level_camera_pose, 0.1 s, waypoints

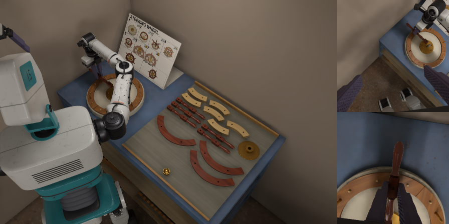R -402 1221 1188, 1 100 0, 68 0 73, 19. L -627 781 882, 12 93 35, 97 -19 16, 128. Base. Camera 1311, 0 80 60, 100 0 0
R399805547501600500568500573019 L343695471512593535597481516128 B500500500

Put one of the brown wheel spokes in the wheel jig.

R399809547500600500568500573000 L343695471512593534597482516128
